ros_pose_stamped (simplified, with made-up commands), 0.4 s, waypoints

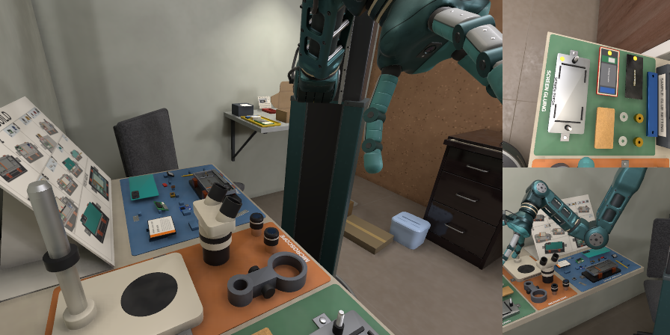R 474 265 1104, 50 42 -75, 64 -76 0, 148, tips 0 -84 153, 73 42 153, -73 42 153. Base. Camera 769 213 1160, -80 -46 -38, -50 86 2
pose: {position: {x: 0.4736, y: 0.2650, z: 1.1042}, orientation: {x: -0.880, y: -0.321, z: -0.330, w: 0.120}}
gripper: {position: 0.1478}
thumb: {thumb_x: 0.0000, thumb_y: -0.0842, thumb_z: 0.1525}
index: {index_x: 0.0727, index_y: 0.0420, index_z: 0.1526}
middle: {middle_x: -0.0727, middle_y: 0.0420, middle_z: 0.1526}
base: {forward: 0.0000, left: 0.0000, turn_left: 0.000}

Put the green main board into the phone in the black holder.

pose: {position: {x: 0.5326, y: 0.1416, z: 1.1550}, orientation: {x: -0.882, y: -0.191, z: -0.423, w: 0.082}}
